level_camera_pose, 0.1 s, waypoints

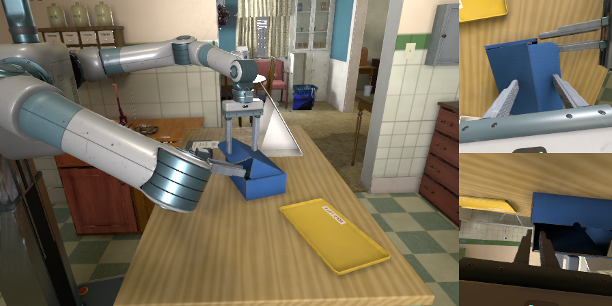R 21 414 836, 90 34 27, -28 -4 96, 17. L 31 372 927, -4 100 -1, -95 -4 -31, 82. Base. Camera 523, -1 39 92, 100 3 0
R505604459590534527472496596017 L508593482496600499405496469082 B500500500

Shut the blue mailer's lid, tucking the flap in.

R510603450585543531468495595017 L508593482497600499405497468081 B499499500
